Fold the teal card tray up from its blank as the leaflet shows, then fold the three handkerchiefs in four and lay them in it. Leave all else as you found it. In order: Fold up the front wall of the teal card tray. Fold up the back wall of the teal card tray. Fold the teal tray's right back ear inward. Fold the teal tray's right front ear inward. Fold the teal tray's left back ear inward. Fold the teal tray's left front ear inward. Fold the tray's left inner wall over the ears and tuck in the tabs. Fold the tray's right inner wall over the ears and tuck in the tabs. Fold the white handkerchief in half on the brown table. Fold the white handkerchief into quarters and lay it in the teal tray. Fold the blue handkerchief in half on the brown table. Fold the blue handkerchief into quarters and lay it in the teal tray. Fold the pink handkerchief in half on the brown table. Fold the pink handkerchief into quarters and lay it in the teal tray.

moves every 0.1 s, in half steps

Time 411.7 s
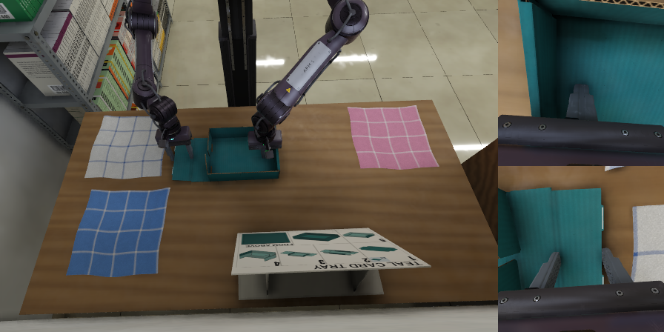C562 R434716373506597475400505494060e407646468 L509718375501600500400501498000e561613413

R508498499496506496500
R508498499500508498500 L498516502
R508496499500510500500
R508488499504506498500
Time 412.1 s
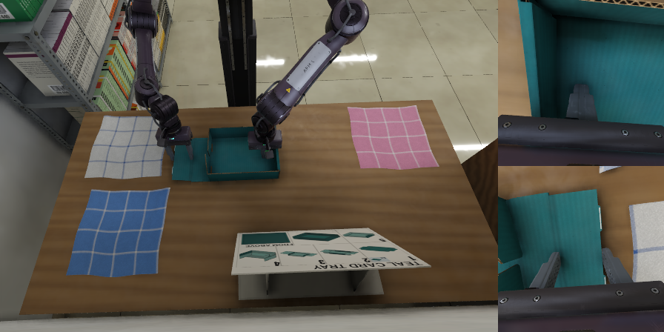C562 R434715373505597475400505501060e407646469 L509718375501600500400501498000e561613413

R508478503508500495500e539512492
R512470503512496495500e559514482
R512470501516496495500
R510480501
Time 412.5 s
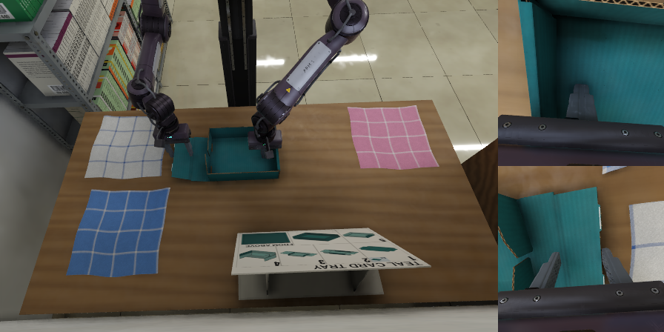C562 R435710373508598483400508500059e418648465 L509718375501600500400501498000e561613413

hold
hold
hold
Re493498491
